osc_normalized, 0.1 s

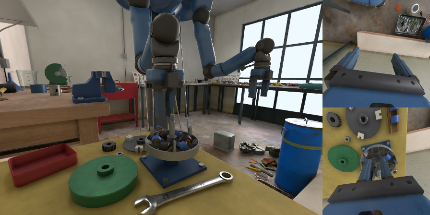R 541 -322 144, -1 0 -100, -1 100 0, 25. L 494 237 162, 0 0 -100, 0 100 0, 94. Base. Camera 906 -532 248, -86 47 -20, 48 88 1

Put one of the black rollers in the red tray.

[0.005, 0.003, -0.034, 0.001, -0.004, 0.016, 0.47, 0.000, 0.000, 0.000, 0.000, 0.000, 0.000, -1.00, 0.000, 0.000, 0.000]
